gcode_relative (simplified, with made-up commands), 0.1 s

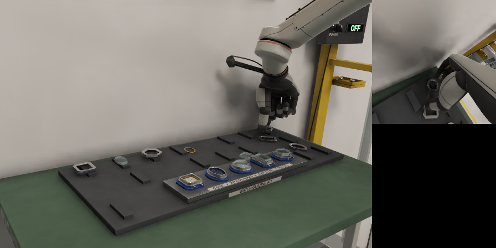R 743 212 23, 0 0 -100, 77 -63 0, 27, tips 23 33 155, 23 100 156, 9 61 105, -14 57 94, -30 56 84. Base. Camera -233 758 370, 91 -28 -30, -28 -96 5

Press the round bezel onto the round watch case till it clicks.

G91 G1 X-0.2 Y-0.2 Z-0.9 A0.0 B0.0 C0.0 S26.5
